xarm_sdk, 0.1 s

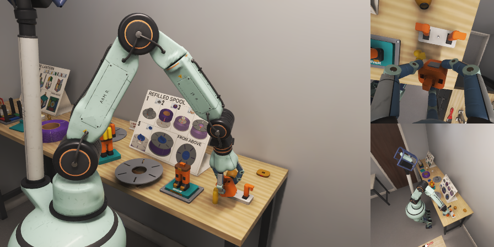R 381 -225 955, 25 5 -97, -12 -99 -8, 47, tips 0 -29 147, 26 15 146, -30 18 147. Base. Camera -342 -753 1550, 65 65 -39, 71 -70 1
arm.set_servo_cartesian([380.9, -224.9, 955.1, -175.2, -13.9, -8.1])
arm.set_gripper_position(281)
arm.move_thumb(0.0, -29.4, 146.5)
arm.move_index(26.0, 15.1, 145.9)
arm.move_middle(-30.0, 17.7, 146.9)
base.move(0.0, 0.0, 0.0)

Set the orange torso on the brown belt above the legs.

arm.set_servo_cartesian([376.4, -207.4, 966.5, -182.9, -14.0, 11.8])
arm.set_gripper_position(191)
arm.move_thumb(0.0, -23.3, 144.8)
arm.move_index(19.9, 14.4, 144.0)
arm.move_middle(-20.2, 10.2, 143.7)
